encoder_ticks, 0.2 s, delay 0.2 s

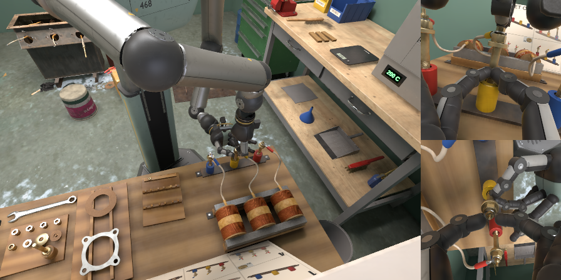R joints 83 1 -114 86 -65 -3 24, 436 47 124, -4 1 -100, -88 47 4, 9, tips 0 -15 130, 23 89 139, 0 12 131, -23 91 138. L joints -6 10 -62 57 63 39 135, 419 55 63, 94 -28 19, -30 -95 10, 0, tips 0 8 144, 23 -95 136, 0 -5 147, -23 -93 137. Torso joints 894. Base. Camera 728 -372 762, -46 44 -77, 67 74 3
2991,2054,749,3025,1308,2013,2321,9,0,-15,130,23,89,139,0,12,131,-23,91,138,1977,2162,1343,2701,2770,2486,3583,0,0,8,144,23,-95,136,0,-5,147,-23,-93,137,894,0,0,2048

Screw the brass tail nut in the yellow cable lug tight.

3064,2016,641,3045,1414,2082,1768,10,0,-15,129,23,102,129,0,13,130,-23,102,130,1985,2157,1345,2695,2763,2482,3582,0,0,4,143,23,-97,135,0,7,143,-23,-92,137,894,0,0,2048
